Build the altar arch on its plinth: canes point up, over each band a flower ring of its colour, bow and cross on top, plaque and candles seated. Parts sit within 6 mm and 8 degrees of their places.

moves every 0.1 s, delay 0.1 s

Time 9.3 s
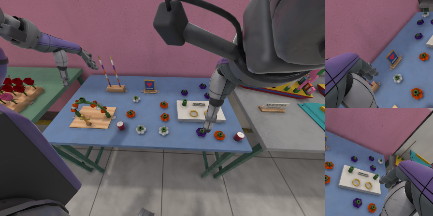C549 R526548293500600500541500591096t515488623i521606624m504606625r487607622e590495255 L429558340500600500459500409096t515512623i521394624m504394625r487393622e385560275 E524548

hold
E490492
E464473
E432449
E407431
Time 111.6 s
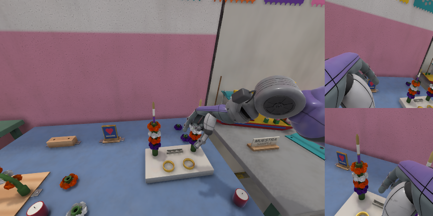C526 R516562324452587488472498596040t515509625i515584626m507544575r490540566e609540273 L402524267574563524514521403042t515492624i515414625m507456574r490459566e388536170 E494526

R448506497e466500537
R448509501500498501500e463502535
R450512505500498501500
R451515507500498500500
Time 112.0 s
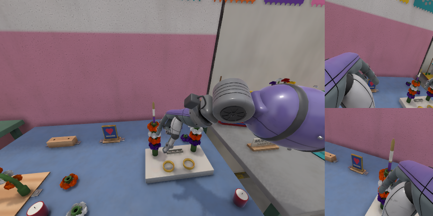C526 R493565323452587486469498595040t515509625i515584626m507544575r490540566e593541289 L402524267574563524514521403042t515492624i515414625m507456574r490459566e388536170 E494526

R452518510500498500500
R453520513500498500500
R456522515500498500500
R457524517501498500500
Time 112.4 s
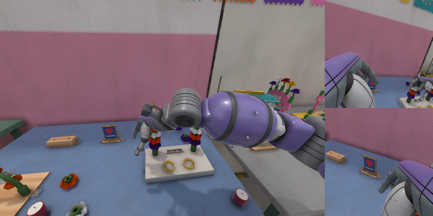C526 R472573328453587484466499594040t515509625i515584626m507544575r490540566e574546299 L402524267574563524514521403042t515492624i515414625m507456574r490459566e388536170 E494526

R458526519501498501500
R460527521501498501500
R466524519501498500500
R475519516
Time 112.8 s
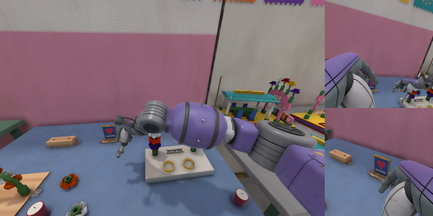C526 R454584336453587483463498593040t515509625i515584626m507544575r490540566e557551302 L402524267574563524514521403042t515492624i515414625m507456574r490459566e388536170 E494526

R487511510
R496505505500500501500
R500501501
R501500500500500500500
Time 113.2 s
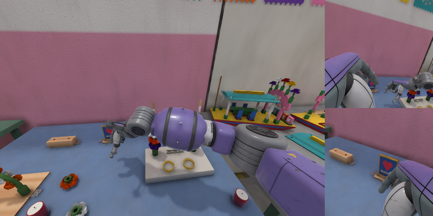C526 R448588339453587482462498592040t515509625i515584626m507544575r490540566e553553302 L402524267574563524514521403042t515492624i515414625m507456574r490459566e388536170 E494526

hold
B500500506
B500500521
B500500539
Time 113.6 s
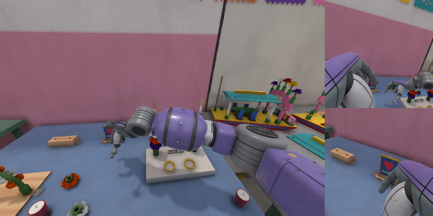C526 R449588339453587483462498592040t515509625i515584626m507544575r490540566e553553302 L402524267574563524514521403042t515492624i515414625m507456574r490459566e388536170 E494526

B500499554
B500499560
B500499559
B500500551
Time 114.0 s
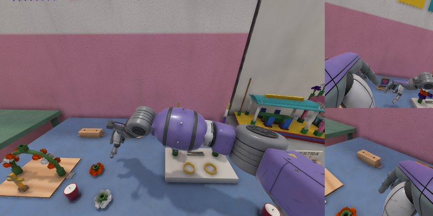C526 R448588339453587483462498592040t515509625i515584626m507544575r490540566e553553302 L402524267574562524514521403042t515492624i515414625m507456574r490459566e388536170 E494526

B500500537
B500500520
hold
hold
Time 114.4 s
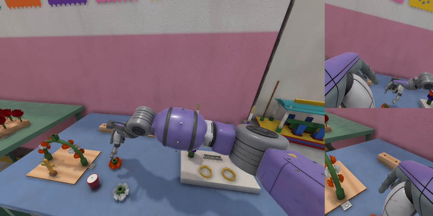C526 R449588339453587483462498592040t515509625i515584626m507544575r490540566e553553302 L402524267574562524514521403042t515492624i515414625m507456574r490459566e388536170 E494526

hold
hold
R501511500
R503522501
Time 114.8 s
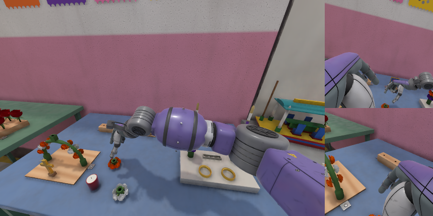C526 R449590339453587483462498592040t515509625i515584626m507544575r490540566e553554302 L402524267574562524514521403042t515492624i515414625m507456574r490459566e388536170 E494526

R503526501
R501523500
R500514500
R500505500
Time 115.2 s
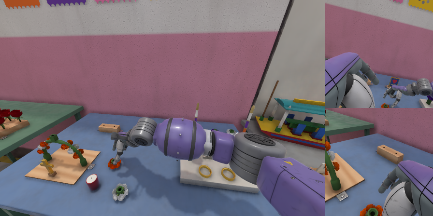C526 R449599339453587483462498592040t515509625i515584626m507544575r490540566e553559301 L402524267574563524514521403042t515492624i515414625m507456574r490459566e388536170 E494526

hold
hold
R499509499
R497518498t500501500i500498500
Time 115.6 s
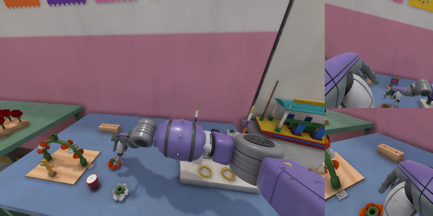C526 R449601339453587483462498592040t515509625i515584626m507544575r490540566e553559301 L402524267574562524514521403042t515492624i515414625m507456574r490459566e388536170 E494526

R496521498500500501500t500504500i500496500
R497519499i500496500
R499512499i500495500
Rt500503500i500495500
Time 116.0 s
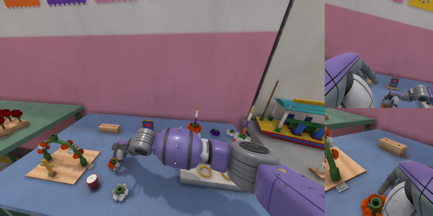C526 R448608339453586483462498592034t515513625i515580626m507544575r490540566e552564300 L402524267574563524514521403042t515492624i515414625m507456574r490459566e388536170 E494526

R500500500t500503500i500495500
Rt500504500i500495500
Rt500504500i500494500
Rt500503499i500496499m500500499r500500499
Rt501507499i501493499m500500497r500500497
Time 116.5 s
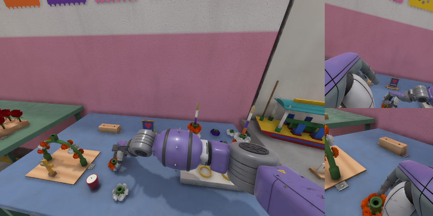C526 R448608339453586483462498592030t515515625i515575626m507544575r490540566e552564300 L402524267574562524514521403042t515492624i515414625m507456574r490459566e388536170 E494526

hold
R500498500t501509499i501492499m500500497r500500497
R503486499500501500500m500500497r500500497
R509472498500502500500t500508499m500500497r500500497
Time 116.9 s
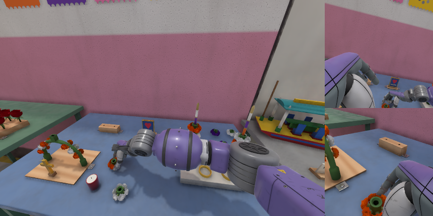C526 R449606339452586483462498593028t515516624i515574625m507544571r490540562e553563300 L402524267574562524514521403042t515492624i515414625m507456574r490459566e388536170 E494526

R520464494500503500500m500500497r500500497
R531463491500505500500
R537461490500506500500m500500497r500501498
R538462490500506500500
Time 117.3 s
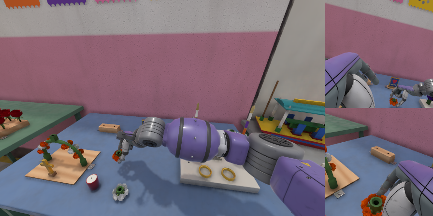C526 R460590335451586487469497595027t515517624i515573625m507544567r490540559e565556300 L402524267574562524514521403042t515492624i515414625m507456574r490459566e388536170 E494526

R539462490499506500500
R540462491499506499500m500501498r500501499
R540464492500506499500
R541465493500506500500
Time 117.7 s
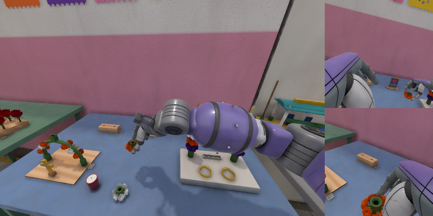C526 R477573332450586492478497598027t515517624i515573625m507545565r490542558e580548296 L402524267574562524514521403042t515492624i515414625m507456574r490459566e388536170 E494526

R543466493499506500500t500508499i500493499r500501499
R543467494499506500500e534480481
R544468496499506500500e534480478
R545470497499506499500
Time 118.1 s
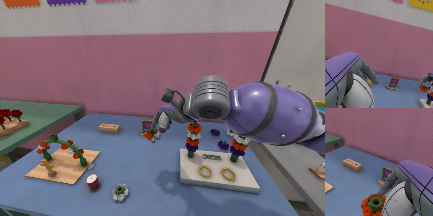C526 R496559329449586496488497599026t515518624i515572625m507545564r490543557e595539288 L402524267574562524514521403042t515492624i515414625m507456574r490459566e388536170 E494526

R547471498500506499500
R547472498500506500500
R547474500500507500500
R549477501500507500500
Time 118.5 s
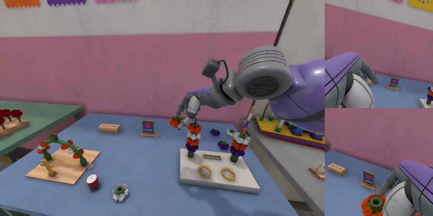C526 R517547329449586501498497600025t515518624i515572625m507545564r490543557e607535276 L402524267574562524514521403042t515492624i515414625m507456574r490459566e388536170 E494526

R550478503500506500500
R551480504499506500500
R551484506499507500500
R552485507500507499500
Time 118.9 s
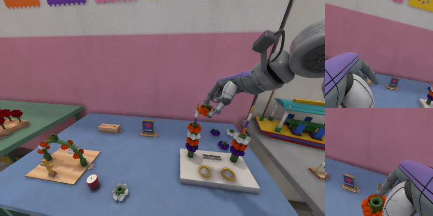C526 R539538330449586506508498600025t515518624i515572625m507545564r490543557e616534263 L402524267574562524514521403042t515492624i515414625m507456574r490459566e388536170 E494526

R552488508500506499500
R552491510500506500500
R552494512500507500500
R549496513500506500500
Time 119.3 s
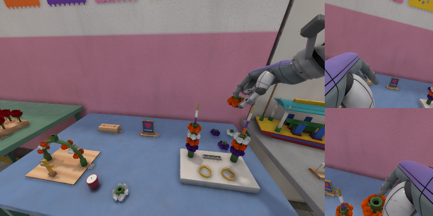C526 R562534335450586511517498598025t515518624i515572625m507545564r490543557e620534254 L402524267574562524514521403042t515492624i515414625m507456574r490459566e388536170 E494526

R541498511500505500500
R531500509500504499500
R516500505
hold
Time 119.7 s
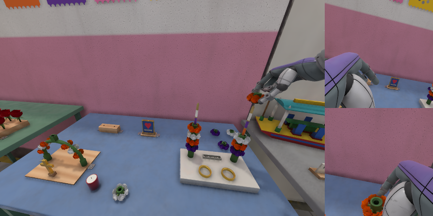C526 R576533339451586513522498597025t515518624i515572625m507545564r490543557e621535251 L402524267574562524514521403042t515492624i515414625m507456574r490459566e388536170 E494526

hold
hold
R499512500
R499524500
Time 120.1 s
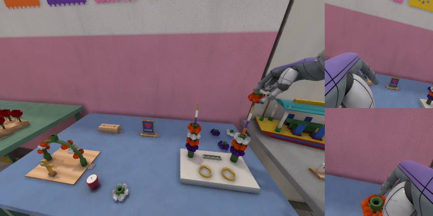C526 R576535339452587513522498597025t515518624i515572625m507545564r490543557e621535251 L402524267574562524514521403042t515492624i515414625m507456574r490459566e388536170 E494526

R500535500500500501500
R500542500
R500547500
R500549500t500504500i501495499
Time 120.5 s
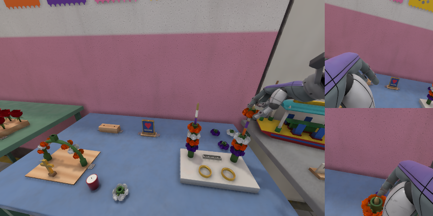C526 R575553339451586513522498597025t515518624i515572625m507545564r490543557e624537243 L402524267574562524514521403042t515492624i515414625m507456574r490459566e388536170 E494526

R500541500t500501500i500498500
R500531500t500499500i500501500
R500517500t500499500i500502500
Rt500498500i500502500
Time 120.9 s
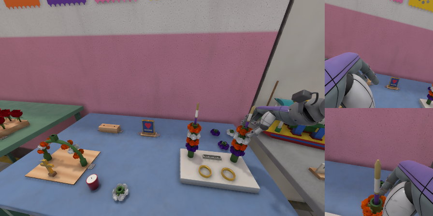C526 R575567339451586513522498597027t515517624i515573625m507545564r490543557e624537240 L402524267574562524514521403042t515492624i515414625m507456574r490459566e388536170 E494526

Rt500498500i500502500
Rt500495500i500507500m500500502r500499501
R500500500t500491500i500511500m500499505r500498505
Rm500499507r500498506
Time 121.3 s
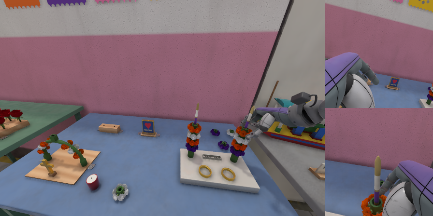C526 R575567339451586513522498597036t514512624i514580625m507544566r490542559e624537240 L402524267574562524514521403042t515492624i515414625m507456574r490459566e388536170 E494526

Rt500496500m500499506r500499506
R501500500t501499500m500500505r500500504
R511498498r500500503
R525495495t500502500i500499500
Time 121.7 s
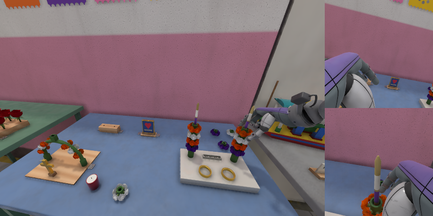C526 R577567338451586513522498597042t515507624i514585625m507544573r490541565e624537239 L402524267574562524514521403042t515492624i515414625m507456574r490459566e388536170 E494526

R530499503497499501500t500502500
R527509519493498503500
R514522533491497505500
R501531540491497506500
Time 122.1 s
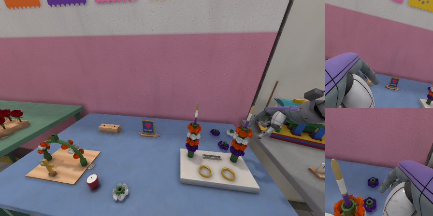C526 R588570345447585504519507598040t515509624i514584625m507544574r490541566e623539246 L402524267574563524514521403042t515492624i515414625m507456574r490459566e388536170 E494526

R493537540494498507500
R490542538499500507500
R489545530506503508500
R489545521511506509500
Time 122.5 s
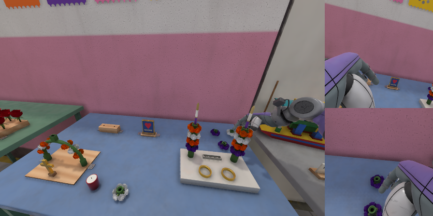C526 R584587361437578502517512598040t515509624i514584625m507544574r490541566e616548261 L402524267574563524514521403042t515492624i515414625m507456574r490459566e388536170 E494526

R491537511513507507500
R494525504512506505500
R496514501508503503500
hold
